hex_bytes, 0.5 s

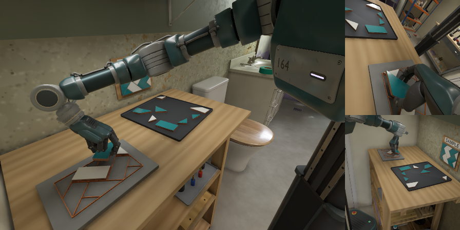R -237 361 410, -8 100 3, 100 8 1, 44, tips 15 16 124, 24 76 125, 6 76 125, -10 43 56, -22 42 51. Base. Camera 424, -1 49 87, 100 1 0

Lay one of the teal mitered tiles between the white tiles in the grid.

7D87F484E8197F87A1B11800800800800800800800800800800800800800800800800800800
